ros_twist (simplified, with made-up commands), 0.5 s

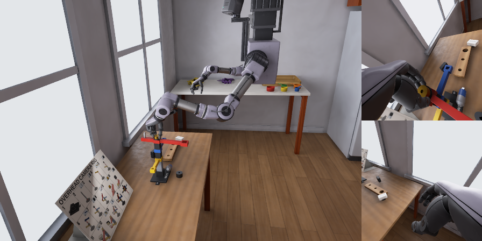R 460 -352 299, -8 46 -88, 99 17 0, 48, tips 15 16 124, 23 78 126, 5 79 125, -11 40 66, -27 38 59. L 584 465 282, -1 1 -100, -82 57 1, 28, tips 15 -24 125, 22 -66 126, 5 -68 125, -12 -43 56, -28 -40 51. Base. Camera 178 1701 897, 19 -90 -38, -98 -19 -5

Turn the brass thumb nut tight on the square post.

right_twist: {linear: {x: 0.000, y: 0.000, z: 0.000}, angular: {x: 0.00, y: 0.00, z: 0.00}}
right_gripper: {position: 0.048}
right_thumb: {thumb_x: 0.000, thumb_y: 0.000, thumb_z: 0.000}
right_index: {index_x: 0.000, index_y: 0.000, index_z: 0.000}
right_middle: {middle_x: 0.000, middle_y: 0.000, middle_z: 0.000}
right_ring: {ring_x: 0.000, ring_y: 0.000, ring_z: 0.000}
right_little: {little_x: 0.000, little_y: 0.000, little_z: 0.000}
left_twist: {linear: {x: 0.000, y: 0.000, z: 0.000}, angular: {x: 0.00, y: 0.00, z: 2.07}}
left_gripper: {position: 0.038}
left_thumb: {thumb_x: -0.001, thumb_y: 0.008, thumb_z: 0.000}
left_index: {index_x: 0.002, index_y: -0.012, index_z: 0.000}
left_middle: {middle_x: 0.000, middle_y: -0.009, middle_z: 0.000}
left_ring: {ring_x: 0.000, ring_y: 0.007, ring_z: 0.018}
left_little: {little_x: 0.000, little_y: 0.005, little_z: 0.016}
cmd_vel: {linear: {x: 0.000, y: 0.000}, angular: {z: 0.000}}
